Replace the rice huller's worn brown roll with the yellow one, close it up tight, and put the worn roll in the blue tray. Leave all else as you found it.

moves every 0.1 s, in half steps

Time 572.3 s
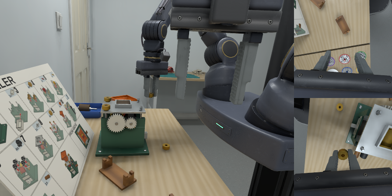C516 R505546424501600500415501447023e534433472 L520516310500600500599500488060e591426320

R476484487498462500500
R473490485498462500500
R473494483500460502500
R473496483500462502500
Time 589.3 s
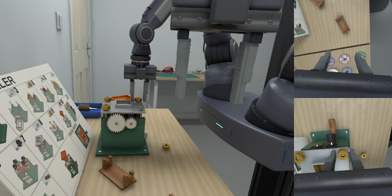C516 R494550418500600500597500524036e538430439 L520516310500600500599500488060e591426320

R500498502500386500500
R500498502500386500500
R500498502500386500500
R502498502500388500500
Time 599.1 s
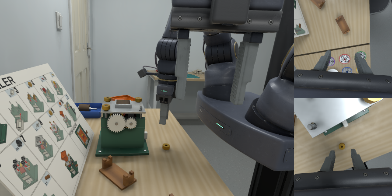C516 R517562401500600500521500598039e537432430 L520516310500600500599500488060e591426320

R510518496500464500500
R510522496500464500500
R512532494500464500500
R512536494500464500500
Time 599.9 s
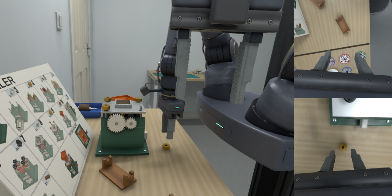C516 R521573398500600500474500597039e530440423 L520516310500600500599500488060e591426320

hold
hold
R500498502500500500500
hold
hold
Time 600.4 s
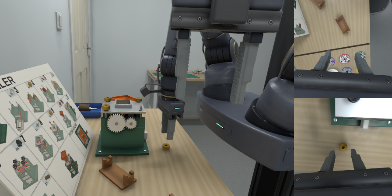C516 R521573398500600500473500596039e530440423 L520516310500600500599500488060e591426320

R502512502
R502528502
R502540502
R502544502
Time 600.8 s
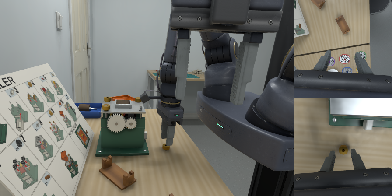C516 R521579398500600500473500596039e528444418 L520516310500600500599500488060e591426320

R502540504
R502530502
R502516502
hold
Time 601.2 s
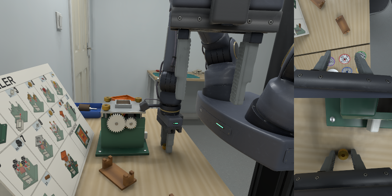C516 R521585398500600500474500596039e526450413 L520516310500600500599500488060e591426320

R500498502
R500498502500500500473
hold
hold
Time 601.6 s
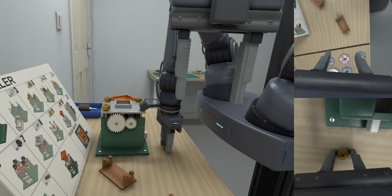C516 R521585398500600500474500596036e526450413 L520516310500600500599500488060e591426320

hold
hold
hold
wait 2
R502482500
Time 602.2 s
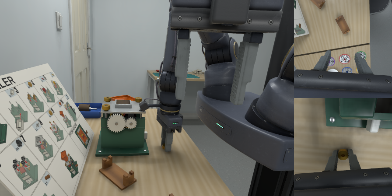C516 R521585398500600500474500596025e526450413 L520516310500600500599500488060e591426320

R502462500
R500436502
R500420502500498500500e521444571
R496420502500492500500e519450575
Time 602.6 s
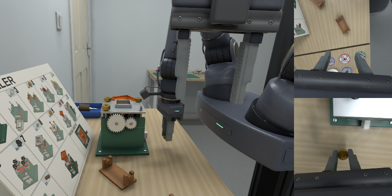C516 R521573398500600500473500596025e530440423 L520516310500600500599500488060e591426320

R492434502500484500500e512464566
R492456500500474500500
R494474500500466500500
R496484500500462500500
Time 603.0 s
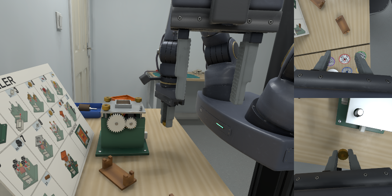C516 R519562398500600500456500590025e531435434 L520516310500600500599500488060e591426320

R496486500500460500500
R494486500500462500500
R494484500500462500500
R494484500500462500500
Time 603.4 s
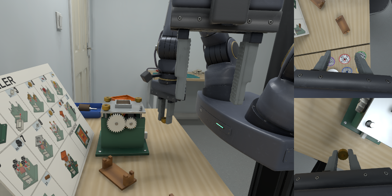C516 R518560398500600500433500574025e529435439 L520516310500600500599500488060e591426320

R494482500500462500500
R492482502500462500500
R494484500500462500500
R494484500500462500500
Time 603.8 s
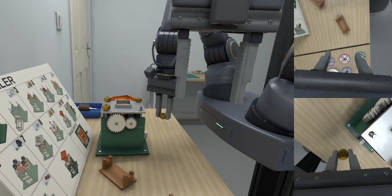C516 R516556398500600500416500555025e528435443 L520516310500600500599500488060e591426320

R492484500500464502500
R492482500498462500500
R494484500500462500500
R492484500500462500500
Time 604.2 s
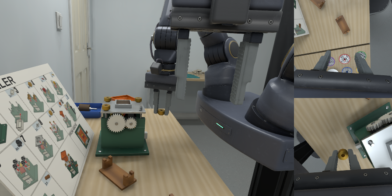C516 R514553397500600500403500525025e527435448 L520516310500600500599500488060e591426320

R494484502500462500500
R494482502500462500500
R492482500500464500500
R492484500500464500500
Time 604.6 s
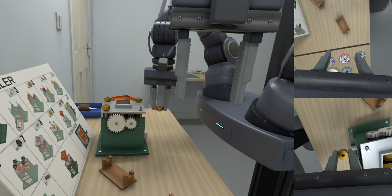C516 R512549397500600500400500498025e526436451 L520516310500600500599500488060e591426320

R492486500498462500500
R494488500500462500500
R494488500500462500500
R492490500500462500500
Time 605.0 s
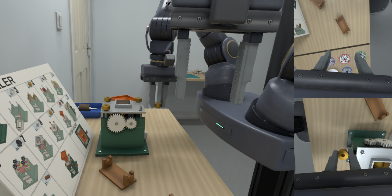C516 R511547397500600500404501473025e525437454 L520516310500600500599500488060e591426320

R492490500500462502500
R490490500500462502500
R486488499500462500500
R484490499500462500500
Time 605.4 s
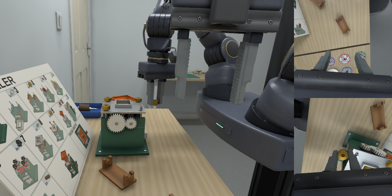C516 R508545397500600500417500444025e523438457 L520516310500600500599500488060e591426320

R484492501500462500500
R484494501500462500500
R484496499500462500500
R484498499500460500500
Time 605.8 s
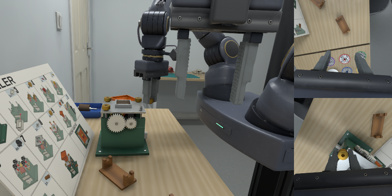C516 R504544396500600500437500423025e521441458 L520516310500600500599500488060e591426320

R482498501500462500500
R484498499498462500500
R484498499498464500500
R488498500500466502500
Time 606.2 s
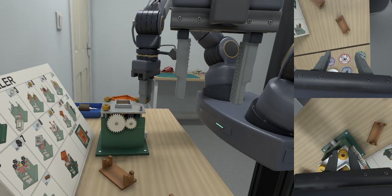C516 R500543396501600500461500408025e518443460 L520516310500600500599500488060e591426320

R490498500500470502500
R492502500500478500500
R494508500500488500500
R498508500500496500500
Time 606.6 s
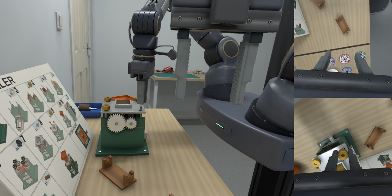C516 R498544396500600500477500403025e516445460 L520516310500600500599500488060e591426320

R500502502
hold
hold
hold
R502502500
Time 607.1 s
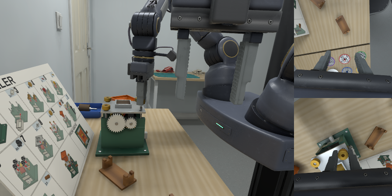C516 R498545396500600500477500403025e516446460 L520516310500600500599500488060e591426320

R502506502e492508502
R502508502
R502510502
R502510500
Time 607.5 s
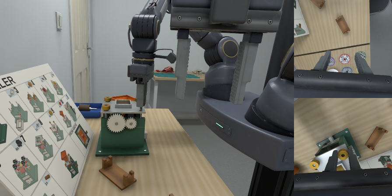C516 R498547396500600500477500403025e514447460 L520516310500600500599500488060e591426320

R502508500
R502508502
R502508502
hold
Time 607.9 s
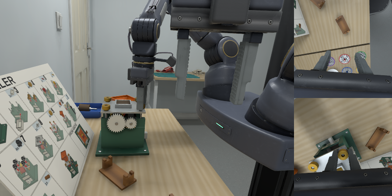C516 R498549396500600500477500403025e514448460 L520516310500600500599500488060e591426320

hold
R500500500500544500500
R500500500500588500500
R500500500500608500500
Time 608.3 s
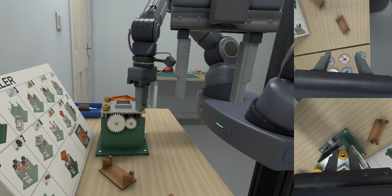C516 R498549396500600500448500414025e515446458 L520516310500600500599500488060e591426320

R500500502500608500500
R500500502500608500500
R500500502500608500500
R502500502500608500500
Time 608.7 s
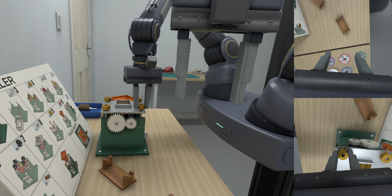C516 R498549396500600500403500477025e520441453 L520516310500600500599500488060e591426320

R502500502500610500500
R502500502500608500500
R502500502500610500500
R502500502500608500500
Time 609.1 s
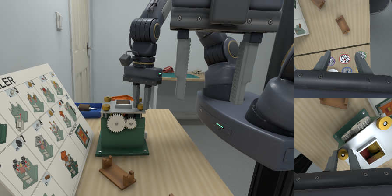C516 R498549396500600500416500554025e524437447 L520516310500600500599500488060e591426320

R502500502500608500500
R502500502500608500500e519490475
R502500502500608500500
R502500502500608500500
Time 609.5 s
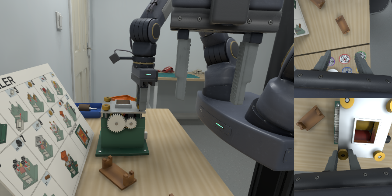C516 R497549396500600500481500598025e529435441 L520516310500600500599500488060e591426320

R502500502500606500500
R502500500500608500500
R502500500500610502500
R502500500500606502500
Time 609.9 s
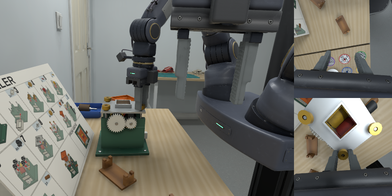C516 R497549396500600500557500582025e534433435 L520516310500600500599500488060e591426320

R502500500500608500500
R502500500500608500500
R502500500500608500500
R502500500500608500500e521500469
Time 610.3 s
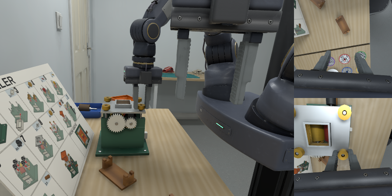C516 R498549396500600500599500516025e540432427 L520516310500600500599500488060e591426320

R502500500500596502511
R502500500500554502500
R502500500500504500500
R500500502500448500500
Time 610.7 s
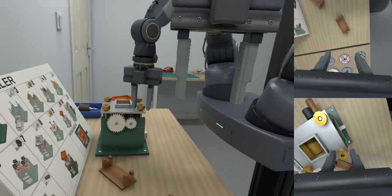C516 R498549395500600500597500475036e543432423 L520516310500600500599500488060e591426320

R500498502500408500500
R502498502500390500500
R502498502500388500500
R502498502500386500500
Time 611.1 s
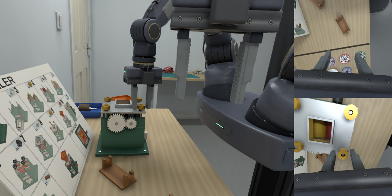C516 R498549395500600500588500548036e537432430 L520516310500600500599500488060e591426320

R502500502500388500500
R502500502500388500500
R500498502500388500500
R500498502500388500500
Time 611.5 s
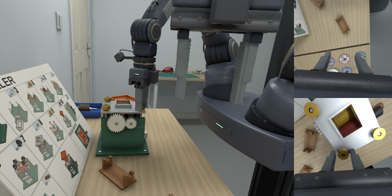C516 R498549396500600500523500597036e532434438 L520516310500600500599500488060e591426320

R502500502500388500500
R502500502500386500500
R502498502500386498500
R502498502500386500500
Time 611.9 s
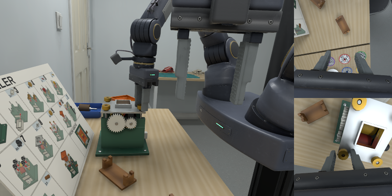C516 R498549396500600500444500583036e527436444 L520516310500600500599500488060e591426320

R502500502500386500500
R502500502500388500500
R500498502500390500500e473522531
R502498502500388500500
